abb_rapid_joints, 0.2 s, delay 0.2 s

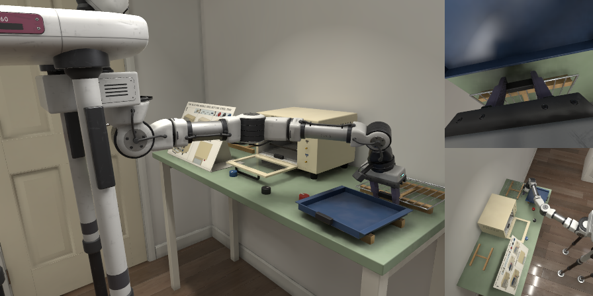R joints 10 88 91 50 -72 -78 -61, 876 -392 22, 34 -1 -94, 2 100 0, 50. Torso joints 658. Base. Camera -22 -829 430, 54 80 -25, 82 -57 -4
MoveAbsJ [10.0,88.1,91.1,49.8,-71.8,-77.8,-60.9], vmax, fine, tool0;
g_MoveTo 49.6;
Set_torso [657.6];
Set_base [0.0,0.0,0.0];

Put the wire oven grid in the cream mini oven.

MoveAbsJ [9.9,89.0,90.4,50.2,-72.0,-78.9,-60.7], vmax, fine, tool0;
g_MoveTo 39.6;
Set_base [0.1,0.2,0.0];
